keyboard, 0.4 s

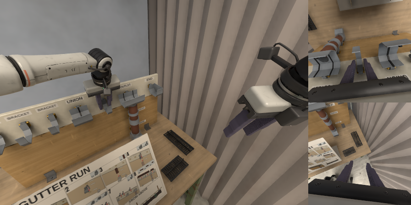R 242 263 255, -3 94 34, 99 0 10, 52. L -241 343 505, -24 91 33, -80 0 -59, 32. Base. Camera 658, 0 54 84, 100 0 0

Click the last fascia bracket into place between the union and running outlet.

L> d20 r7 s10
